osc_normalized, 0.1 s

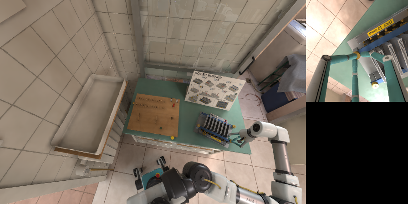R 113 -665 76, 0 0 -100, 94 -35 0, 11, tips 0 -6 198, 14 10 202, -12 0 199. Base. Camera 155 -33 991, 47 -18 -86, -36 -93 0

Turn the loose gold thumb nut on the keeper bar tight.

[0.001, -0.003, 0.015, 0.000, 0.000, 0.000, 0.73, 0.000, -0.040, 0.001, 0.030, 0.015, -0.001, -0.031, 0.026, -0.002, 0.000, 0.000, 0.000]
